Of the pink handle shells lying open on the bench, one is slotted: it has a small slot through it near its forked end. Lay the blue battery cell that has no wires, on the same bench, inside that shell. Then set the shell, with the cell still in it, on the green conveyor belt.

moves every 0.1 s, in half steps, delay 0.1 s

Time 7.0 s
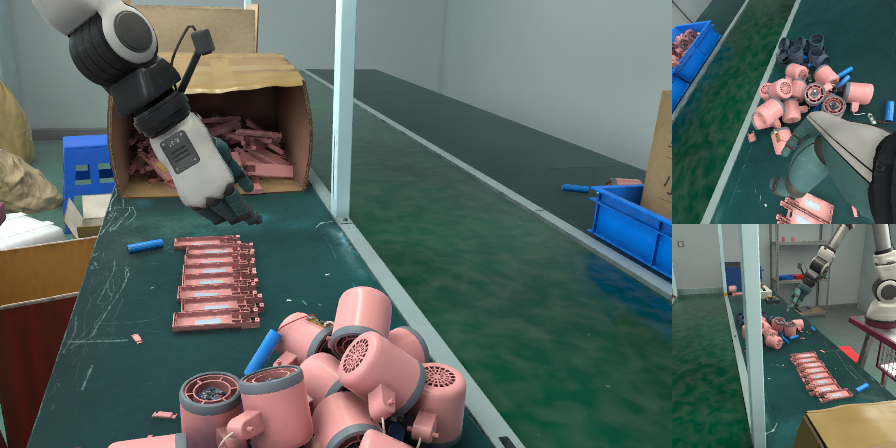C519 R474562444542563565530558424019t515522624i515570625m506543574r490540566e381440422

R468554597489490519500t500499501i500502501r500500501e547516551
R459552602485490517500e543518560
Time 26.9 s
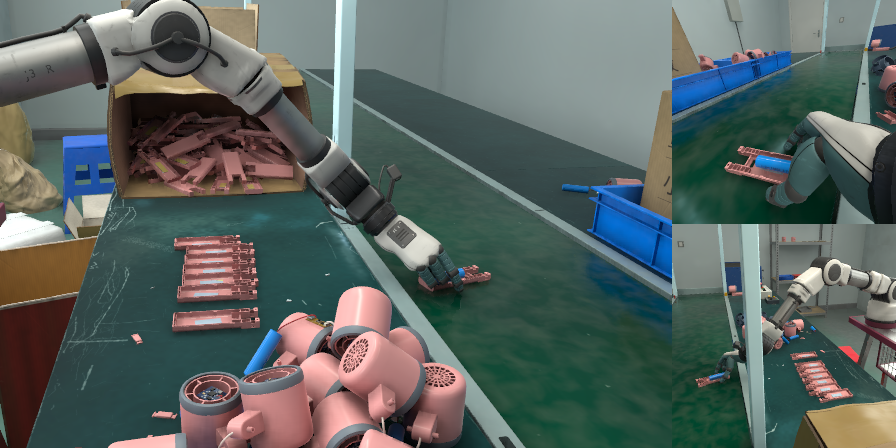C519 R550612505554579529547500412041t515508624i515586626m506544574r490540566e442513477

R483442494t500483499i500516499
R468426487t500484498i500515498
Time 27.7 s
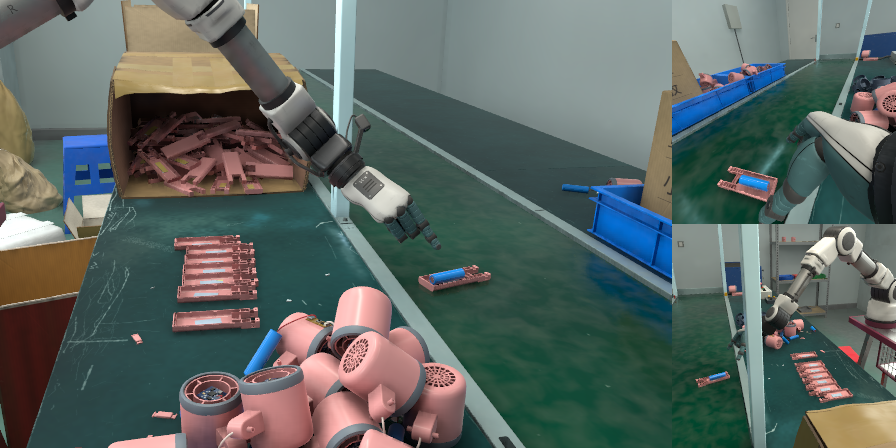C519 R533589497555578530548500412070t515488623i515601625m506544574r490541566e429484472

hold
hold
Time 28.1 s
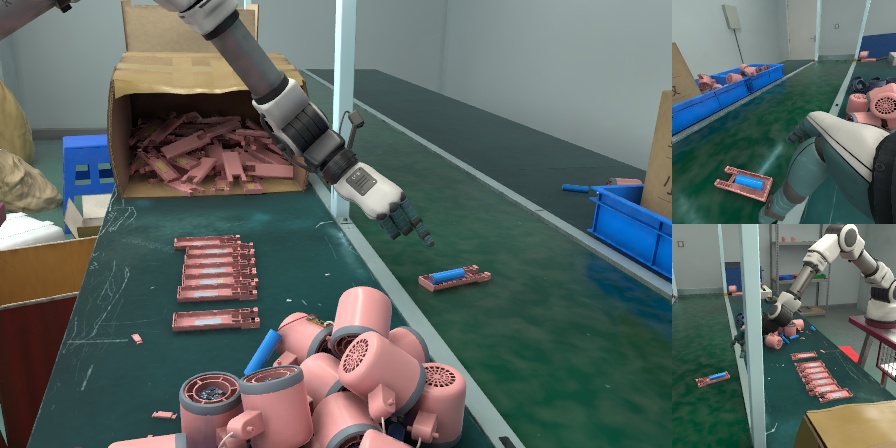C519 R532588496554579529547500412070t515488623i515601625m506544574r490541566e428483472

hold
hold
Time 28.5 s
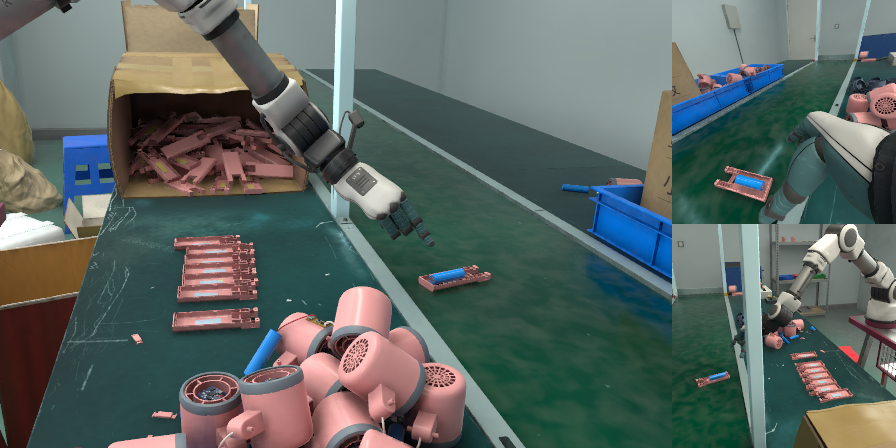C519 R532588496554579529547500412070t515488623i515601625m506544574r490541566e428483472

hold
hold
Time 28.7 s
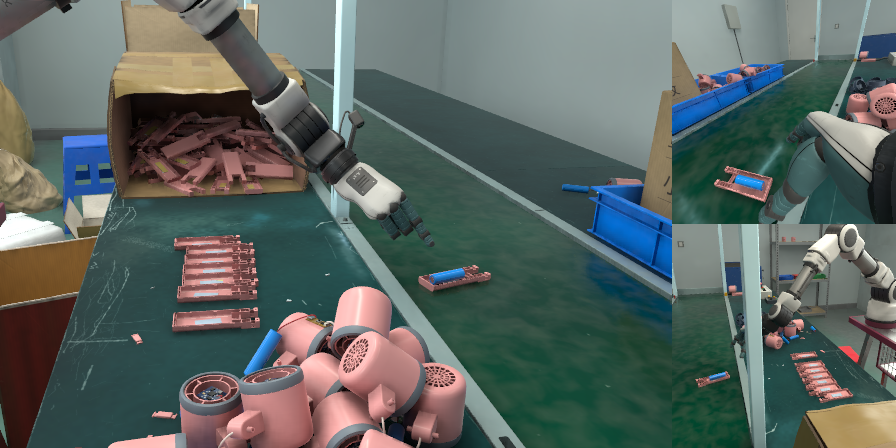C519 R532588496554579529547500412070t515488623i515601625m506544574r490541566e428483472

done
